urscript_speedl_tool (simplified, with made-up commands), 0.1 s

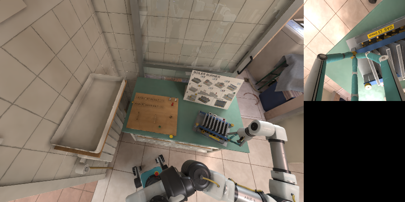R 605 916 192, 0 100 0, -15 0 99, 8, tips 0 -12 200, 7 7 199, -7 6 199. Base. Camera 991, 0 86 51, 100 0 0

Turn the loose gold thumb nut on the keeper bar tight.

speedl(in_tool([0.003, 0.005, -0.019, -0.06, 0.00, 0.17]), a=5)
rq_move(233)
set_thumb([0.000, 0.000, 0.000])
set_index([0.000, 0.000, 0.000])
set_middle([0.000, 0.000, 0.000])
set_base([0.000, 0.000, 0.00])
